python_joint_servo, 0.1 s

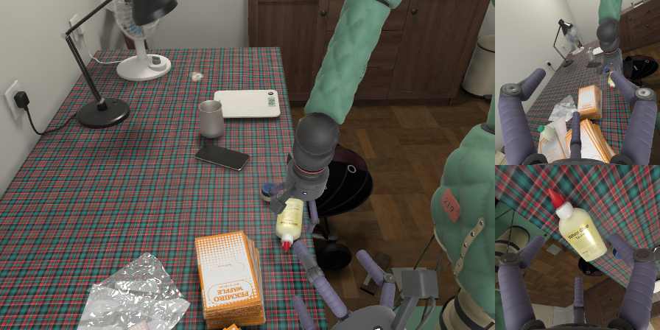R joints -13 37 34 88 125 -38 -18, 496 -79 61, 6 -17 -98, 98 -17 9, 102. L joints 37 28 19 90 62 84 35, 524 254 309, 31 -95 -7, -95 -31 1, 102. Torso joints 237. Camera 608 555 722, 0 -77 -64, -100 1 -1
right.servo_j([-0.223, 0.649, 0.599, 1.535, 2.187, -0.655, -0.319])
right.gripper.move(0.102)
left.servo_j([0.638, 0.494, 0.323, 1.568, 1.087, 1.471, 0.614])
left.gripper.move(0.102)
torso.move(0.237)

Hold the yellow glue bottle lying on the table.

right.servo_j([-0.222, 0.648, 0.598, 1.536, 2.188, -0.655, -0.320])
